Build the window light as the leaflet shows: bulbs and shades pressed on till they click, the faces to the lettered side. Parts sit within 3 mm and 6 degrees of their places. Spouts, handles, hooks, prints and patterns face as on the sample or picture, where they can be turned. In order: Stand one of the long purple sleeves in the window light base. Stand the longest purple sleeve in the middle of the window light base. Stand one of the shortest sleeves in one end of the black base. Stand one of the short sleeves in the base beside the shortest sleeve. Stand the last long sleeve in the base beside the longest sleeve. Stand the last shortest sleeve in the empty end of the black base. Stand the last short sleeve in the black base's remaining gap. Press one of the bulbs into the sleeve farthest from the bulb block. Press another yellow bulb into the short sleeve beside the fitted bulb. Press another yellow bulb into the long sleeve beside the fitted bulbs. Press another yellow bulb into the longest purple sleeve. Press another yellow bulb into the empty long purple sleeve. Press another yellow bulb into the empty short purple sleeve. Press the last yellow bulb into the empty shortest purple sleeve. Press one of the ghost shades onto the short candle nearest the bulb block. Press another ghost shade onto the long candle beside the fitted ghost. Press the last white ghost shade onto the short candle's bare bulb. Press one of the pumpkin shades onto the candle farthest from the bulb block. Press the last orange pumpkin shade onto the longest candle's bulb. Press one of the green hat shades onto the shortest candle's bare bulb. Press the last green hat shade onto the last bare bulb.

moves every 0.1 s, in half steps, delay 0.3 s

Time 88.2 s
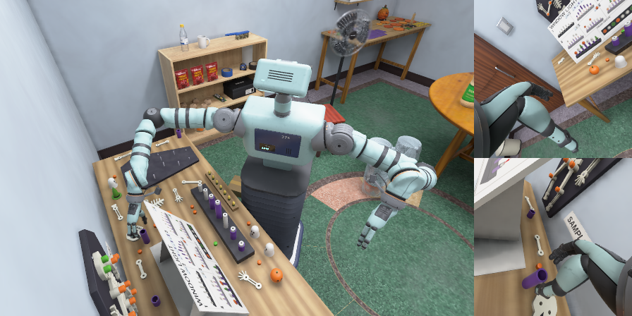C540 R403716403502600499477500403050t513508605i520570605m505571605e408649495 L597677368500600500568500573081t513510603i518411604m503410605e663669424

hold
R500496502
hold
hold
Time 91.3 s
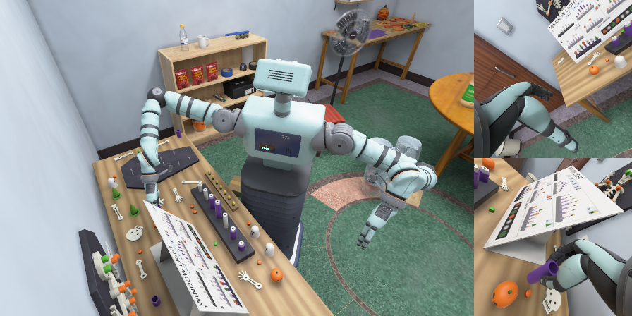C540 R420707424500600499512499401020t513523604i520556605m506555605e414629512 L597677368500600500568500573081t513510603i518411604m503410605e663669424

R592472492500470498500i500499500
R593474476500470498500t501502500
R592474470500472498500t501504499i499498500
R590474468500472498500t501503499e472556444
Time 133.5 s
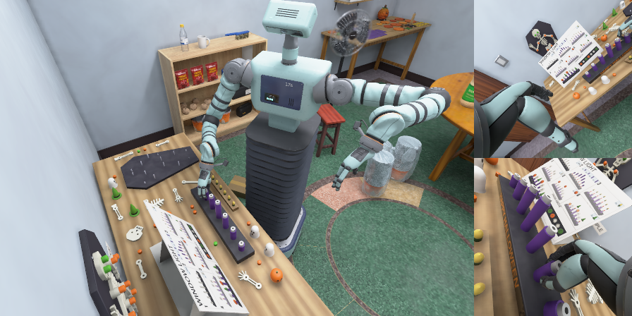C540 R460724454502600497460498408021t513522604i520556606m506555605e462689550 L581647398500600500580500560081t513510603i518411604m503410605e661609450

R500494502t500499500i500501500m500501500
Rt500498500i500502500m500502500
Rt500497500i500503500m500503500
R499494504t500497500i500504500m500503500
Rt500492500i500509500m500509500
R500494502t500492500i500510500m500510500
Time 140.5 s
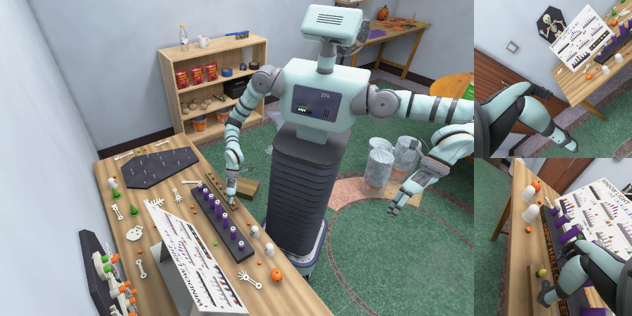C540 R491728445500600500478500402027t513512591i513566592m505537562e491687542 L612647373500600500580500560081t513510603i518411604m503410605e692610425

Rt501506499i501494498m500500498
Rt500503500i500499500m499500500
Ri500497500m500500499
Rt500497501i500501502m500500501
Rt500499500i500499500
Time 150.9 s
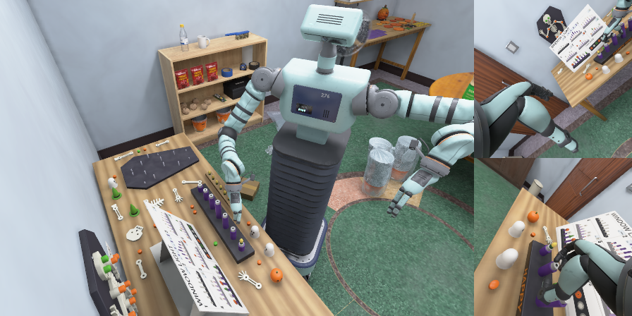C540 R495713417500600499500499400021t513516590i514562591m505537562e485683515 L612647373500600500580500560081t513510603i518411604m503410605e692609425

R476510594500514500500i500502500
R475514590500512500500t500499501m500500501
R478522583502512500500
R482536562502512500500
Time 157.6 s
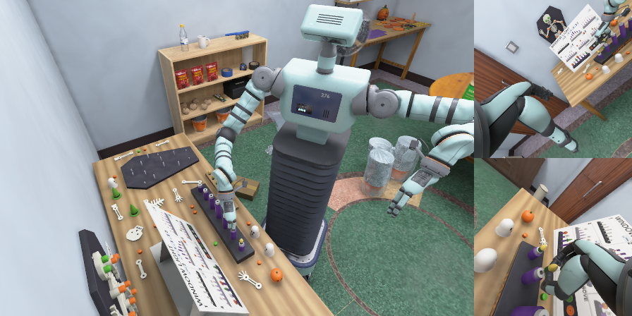C540 R491713402500600500512500401004t515526590i516547592m505538554e484676497 L612647373500600500580500560081t513510603i518411604m503410605e693609425

hold
R500504502496500501500
R500512502494500501500
R500514502
R500514502498500500500
R500508502
hold
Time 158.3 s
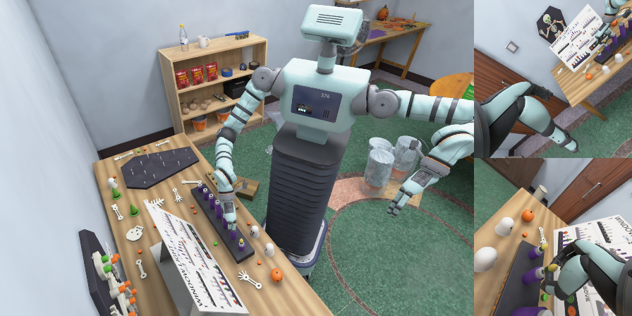C540 R491715402499600498512498401004t515526590i516547592m505538554e485677498 L612647373500600500580500560081t513510603i518411604m503410605e693609425

hold
hold
R501500504t500502500i500498499
R501502504t500499500i500499500
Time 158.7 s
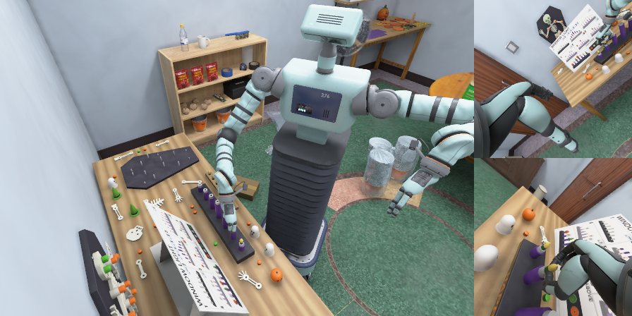C540 R491717401499600497512497401004t515526590i516547592m505538554e485677498 L612647372500600500580500560081t513510603i518411604m503410605e692609425

R498502502i500501500
Rt500498500i500502500
Rt500498500i500502500
R500496502t500497500i500503500
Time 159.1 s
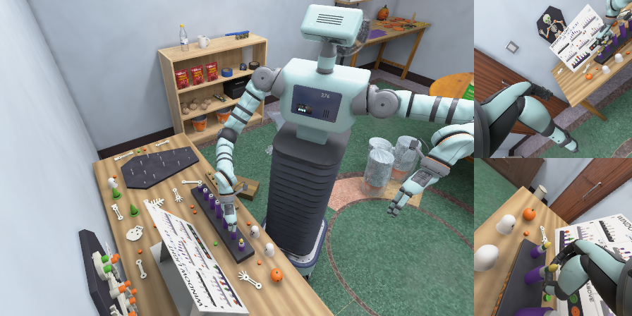C540 R491717401499600497512497401005t515525591i515547593m505538554e485678499 L612647373500600500580500560081t513510603i518411604m503410605e693609425

R500494502t499492500i499511499m500499503
R501492504t498488500i498515499m500500505
R501484508t498489500i498515499m500500505
R504476513502500500500t499494500m500500505
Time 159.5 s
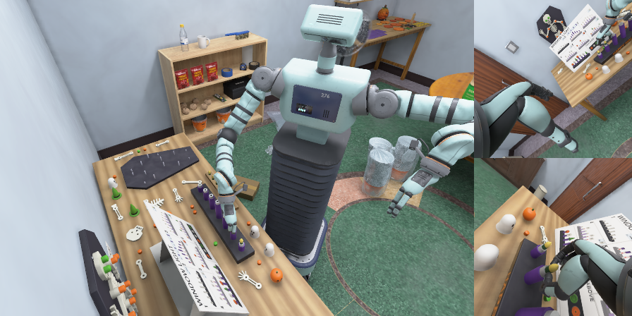C540 R491717401499600497512497401011t514521591i515552592m505537555e485678498 L612647373500600500580500560081t513510603i518411604m503410605e692609425

R510480523504500499500t500499500
R511488529504500499500
R508498521m500500501
R504506511
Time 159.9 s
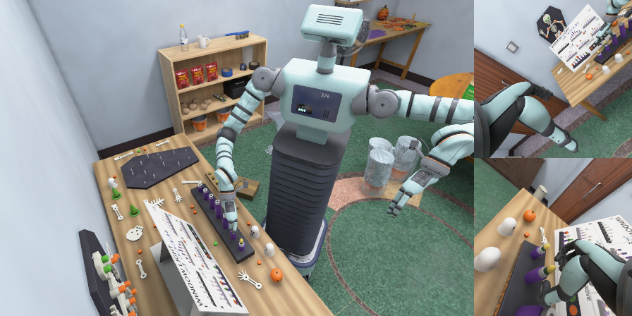C540 R492714404499600499512499401028t513511591i513567591m505537561e484678500 L612647373500600500580500560081t513510603i518411604m503410605e692609425

R501512506
R501516504
R499526506
R499538508m500500502
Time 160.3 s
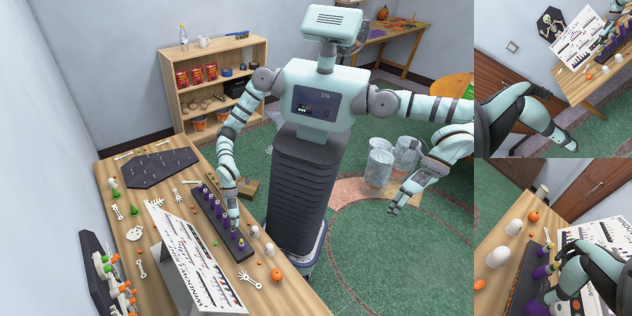C540 R494715407499600500512500401027t513512591i513567591m505537562e484679502 L612647373500600500580500560081t513510603i518411604m503410605e692609425

R497538509m500500502
R497536507m500499504
hold
R497532507
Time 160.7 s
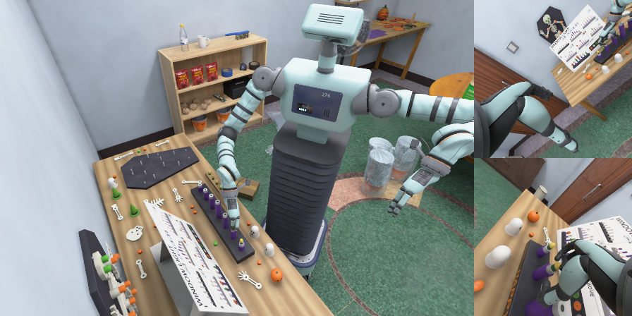C540 R494716407499600497511497401028t513512591i513567591m506538560e485679503 L613647373500600500580500560081t513510603i518411604m503410605e692610425

R499512506m499498505
R499492504
R498484502m499499503
R500482502m500500501
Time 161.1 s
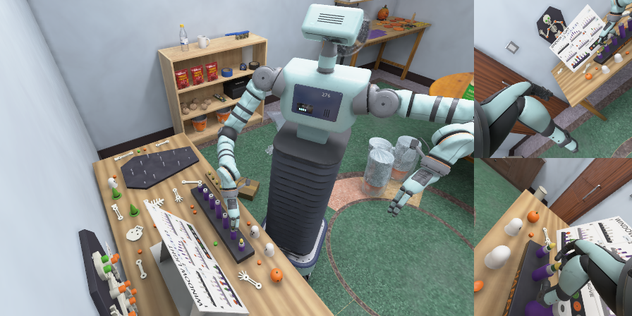C540 R494715407499600497511498401027t513512591i513567591m505537562e484679503 L613647373500600500580500560081t513510603i518411604m503410605e692610425

R503486504m500501499
Rm501501498
hold
Rm500500499
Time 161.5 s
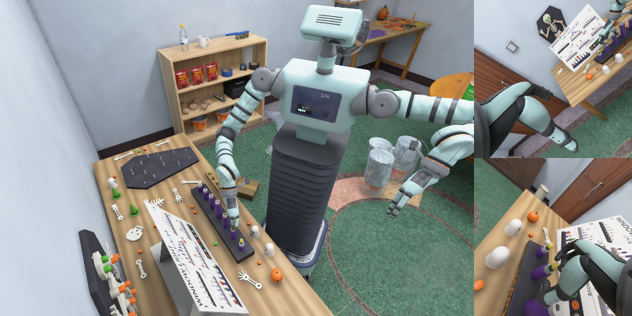C540 R494713407499600500511500401027t513512591i513567591m505536564e484678502 L612647372500600500580500560081t513510603i518411604m503410605e692609425

hold
hold
R499480506500500498500t500505500i500495500
R496466513500502498500t500503500i500497500m500500499
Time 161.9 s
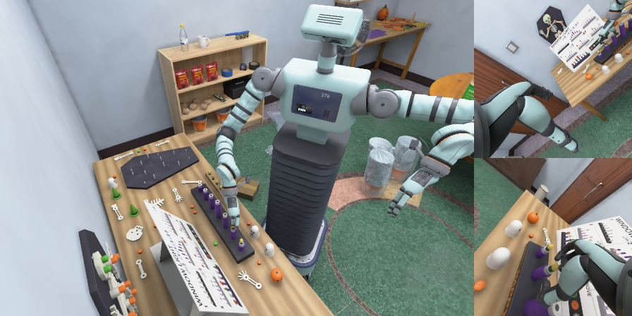C540 R494713407499600500512500401027t513512591i513567591m505537562e483678502 L612647373500600500580500560081t513510603i518411604m503410605e692609425

R490474536500506498500t500502500i500498500m501500500
R485488564500510500500t500499500i500499500m501500500e492514556
R478502583500514500500t500502499i500497499m500500499
R476512596500516500500t500502500i500498500m499500500
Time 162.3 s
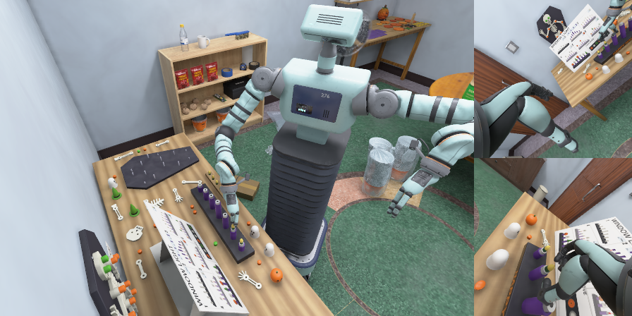C540 R493709410501600500509500400023t513515591i513564591m505537562e481678505 L612647372500600500580500560081t513510603i518411604m503410605e692609425

R475516600502516500500t500501500i500498500
R475516600502516500500i500500501m500500501
R475516600500516500500t501500500
R475518600500516500500i500501500
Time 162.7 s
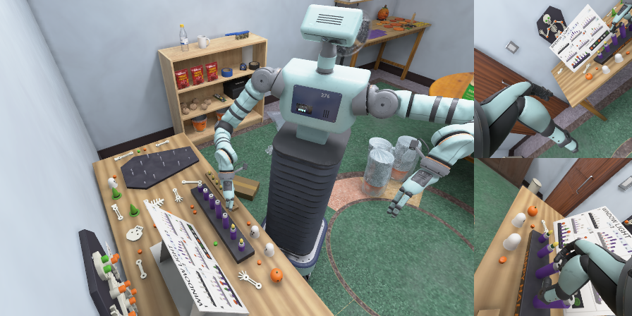C540 R488711430500600500498500400020t513516591i514562591m505536562e480681525 L612647373500600500580500560081t513510603i518411604m503410605e692609425

R476522598502514500500e519492598
R477528591502514500500e528492591
R482540570502514500500
R490552544500512500500
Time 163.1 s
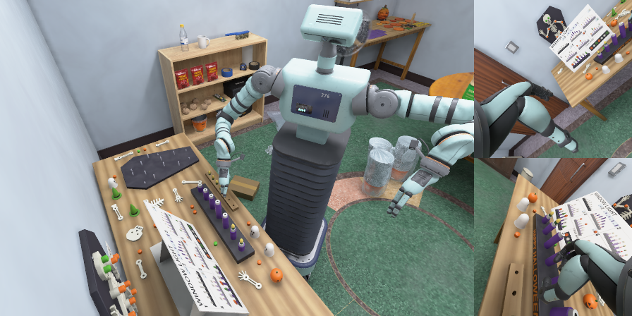C540 R483715452501600499486500401021t514516591i514562592m505536563e483680548 L612647373500600500580500560081t513510603i518411604m503410605e692609425

R496550521500508500500
R499536508
R500518502
hold
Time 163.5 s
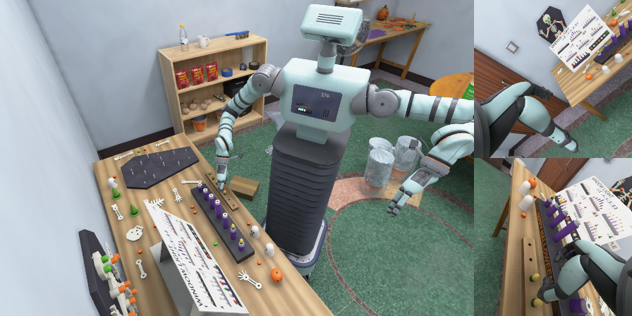C540 R480725462501600500478500403021t514516591i514563591m505537563e489680558 L612647373500600500580500560081t513510603i518411604m503410605e692610425

hold
hold
hold
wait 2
R502498500
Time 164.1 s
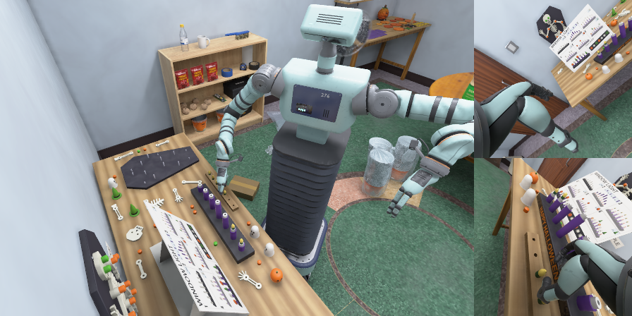C540 R480728462501600500477500403021t514516591i514563591m505537563e490681558 L612647373500600500580500560081t513510603i518411604m503410605e692610425

hold
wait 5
R498508502500502502500t500505500i500495500
R499520504
R501526504i500495500
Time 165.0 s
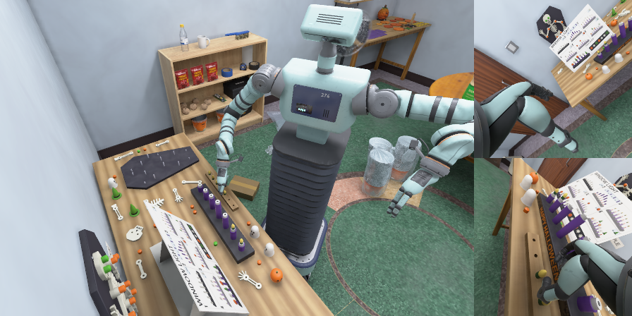C540 R480728462501600500477500403021t514516591i514563591m505537563e490681558 L612647373500600500580500560081t513510603i518411604m503410605e692610425

R500526502i500495500
R500520502t500502500i500495500
R500510502i500495500
Rt501503500i501495500
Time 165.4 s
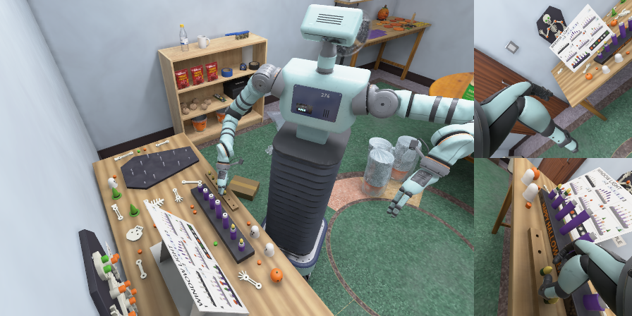C540 R480734462500600500477500403013t514521591i514557592m505536563e492682557 L612647373500600500580500560081t513510603i518411604m503410605e692610425

R500498502t501503500i501495500
Rt501504500i501495500
Ri500495500
Rt500503500i500495500
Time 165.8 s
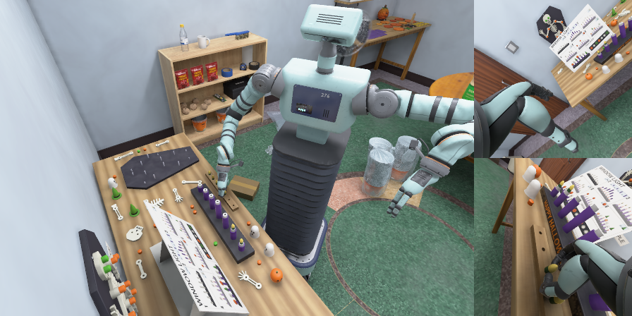C540 R480735462500600500477500403007t515524591i515551592m505536563e493683557 L612647373500600500580500560081t513510603i518411604m503410605e692610425

Rt500500499i500499499
R500496502t500502498i501497497m500500498
R500482502t500503498m500500497
R500462500t500505498i501496498
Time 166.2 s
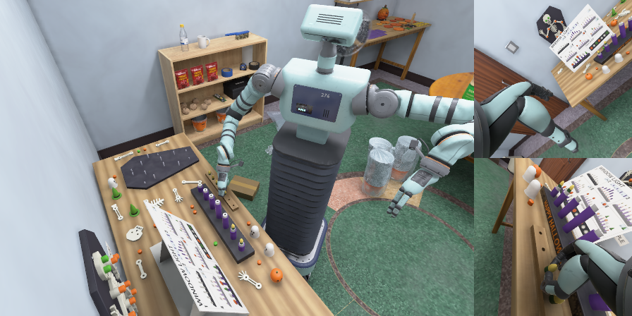C540 R480735462500600500477500403004t515525591i515548593m505536563e493683557 L612647373500600500580500560081t513510603i518411604m503410605e692610425

R499442494t500504499m500500497
R502430486m500500497
R504424465
R502420445t500502499i500497499m500500497
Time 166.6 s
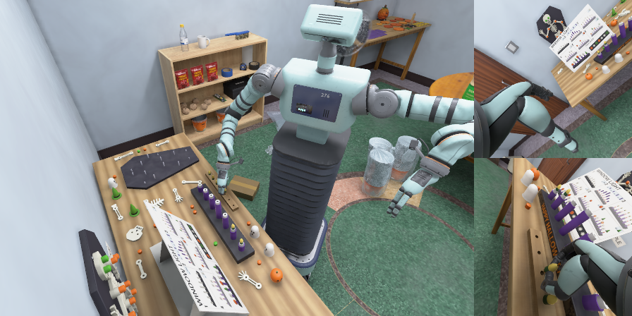C540 R480728462500600500477500403003t515526590i516547591m505537559e491681557 L612647373500600500580500560081t513510603i518411604m503410605e692610425

R504426430i500498499
R504436420m500500499
R505444414m500500501
R506452410
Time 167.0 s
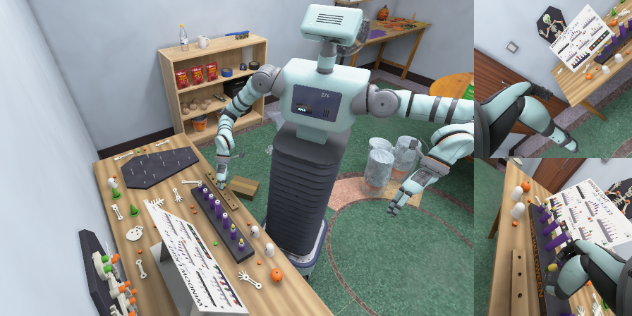C540 R481714453500600500477500403003t515526590i516547592m505537556e486681550 L612647373500600500580500560081t513510603i518411604m503410605e692610425

R506466408e500500396
R508482407
R508500415
R504514432i500497499
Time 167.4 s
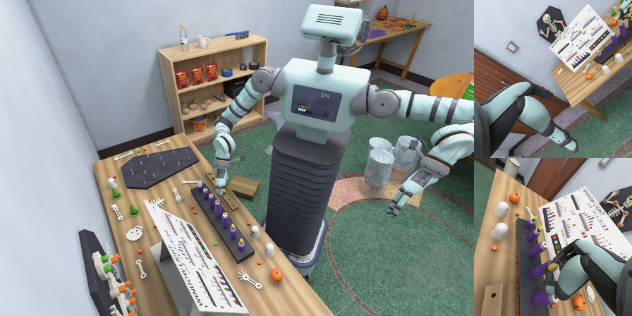C540 R482702430500600501477501403003t515526590i515548592m505537557e480681522 L612647373500600500580500560081t513510603i518411604m503410605e692609425

R501524461
R500528488t501504499i501495498m500500499
R500518500t501503499i501496498
Ri501497499
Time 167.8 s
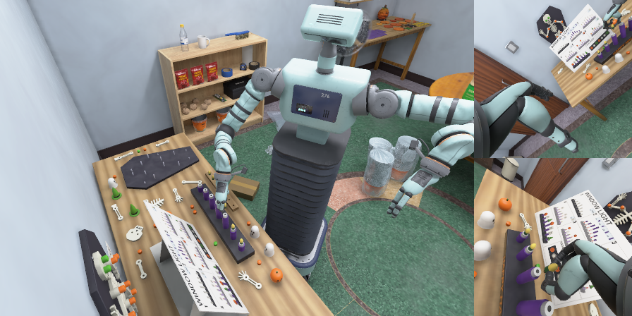C540 R483705415500600501477501403003t515526590i515548592m505537557e483680508 L612647372500600500580500560081t513510603i518411604m503410605e692609425

hold
Ri500497499m500500501
Rt500502499
hold
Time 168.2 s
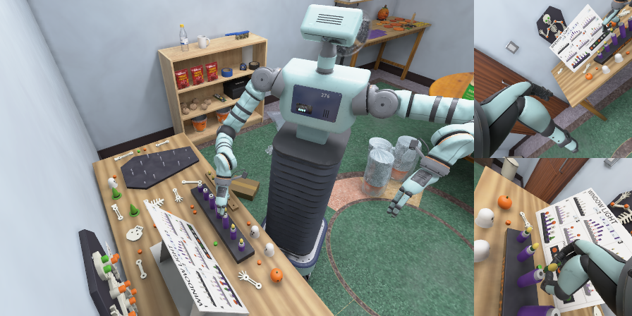C540 R483707414500600500477500403003t515526590i516547592m505537556e484680509 L612647373500600500580500560081t513510603i518411604m503410605e692609425

hold
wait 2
R499506504494500501500
R499512506490500502500
R499514506
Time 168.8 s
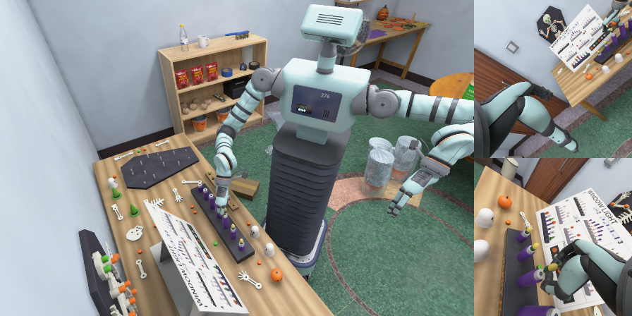C540 R483708414500600500477500403003t515526590i515547592m505537557e484680509 L612647373500600500580500560081t513510603i518411604m503410605e692609425

R499516504
hold
R500500502
hold
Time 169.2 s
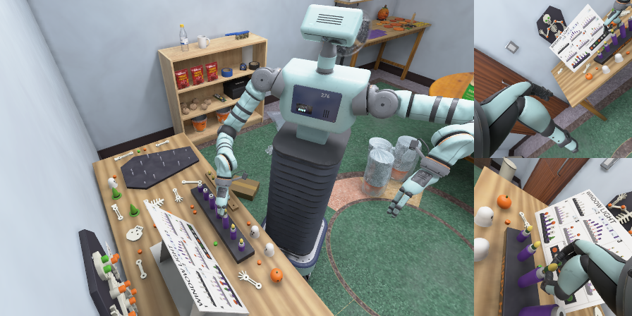C540 R483711415499600496477496403003t515526590i515547592m505537557e485682512 L612647373500600500580500560081t513510603i518411604m503410605e692609425

hold
hold
hold
R501500504t500501500i500498499
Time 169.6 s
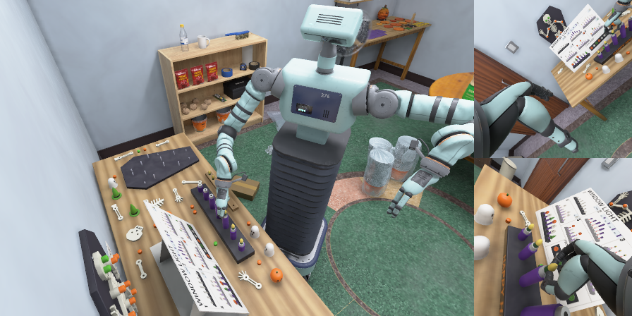C540 R483712415499600496477496403003t515526590i515547592m505537557e485682512 L612647372500600500580500560081t513510603i518411604m503410605e692609425

R501502504t500499500i500499500
R500502502i500501500
Rt500498500i500502500
Rt500497500i500502500
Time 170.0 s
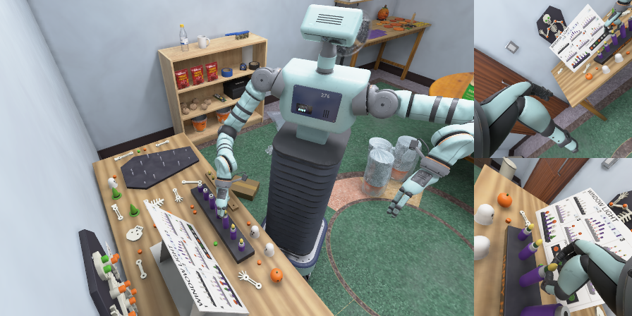C540 R483712415499600496477496403003t515526590i515548592m505537557e485682512 L612647372500600500580500560081t513510603i518411604m503410605e692609425

R499496504t500497500i500503500
R498494502t499492501i499510499m500500502
R498492502t498488501i498515499m500500504
R503484506502500500500t498489501i498514499m500500504
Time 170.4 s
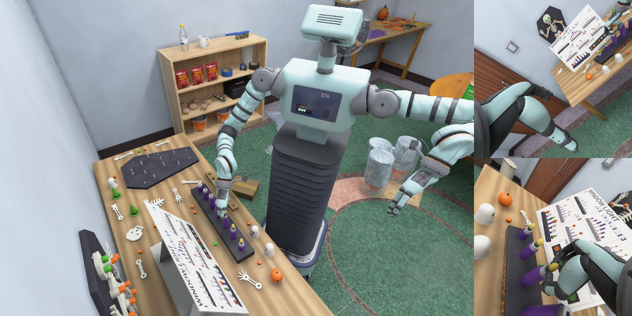C540 R483712415499600496477496403007t515523590i515550593m505537557e485682512 L612647373500600500580500560081t513510603i518411604m503410605e692609425

R510476510504500499500t499495500m500500503
R517480517504500499500m500500502
R522488521506500499500
R517498517
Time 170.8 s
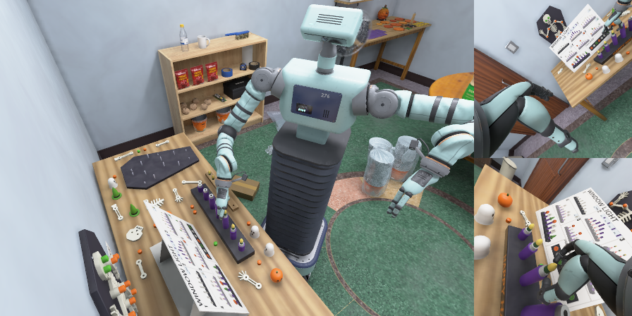C540 R483710416499600497477497403026t513512591i513565592m505536560e484682512 L612647373500600500580500560081t513510603i518411604m503410605e692609425

R508506509
R501514506
R499518504
R499526506
